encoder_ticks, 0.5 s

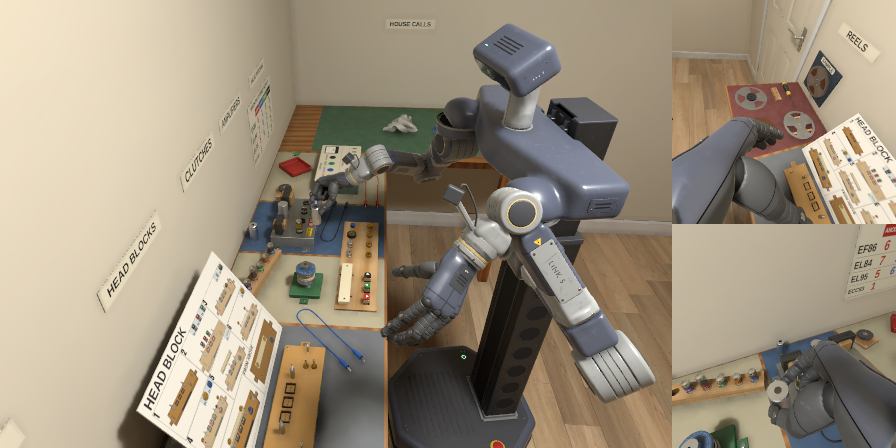R joints 82 46 -90 128 18 -76 96, 476 -235 181, 47 44 -76, 68 -73 0, 12, tips 15 28 124, 15 66 125, 7 45 63, -11 43 56, -22 42 51. L joints 95 84 -35 122 80 -103 110, 376 395 418, 67 -37 -65, -28 -93 24, 96, tips 15 12 123, 21 -106 124, 4 -106 125, -13 -107 122, -28 -104 102. Torso joints 558. Base. Camera 514 922 972, -7 -80 -59, -100 9 -1
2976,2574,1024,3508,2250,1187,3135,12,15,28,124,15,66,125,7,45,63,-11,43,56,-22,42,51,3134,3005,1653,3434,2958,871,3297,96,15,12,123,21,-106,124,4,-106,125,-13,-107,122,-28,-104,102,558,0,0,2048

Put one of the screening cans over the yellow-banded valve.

2988,2604,1080,3349,2312,1304,3075,0,16,43,120,17,52,121,7,45,63,-10,43,56,-22,42,51,3133,3007,1653,3432,2959,870,3297,96,15,12,123,21,-106,124,4,-106,125,-13,-107,122,-28,-104,102,557,0,0,2048
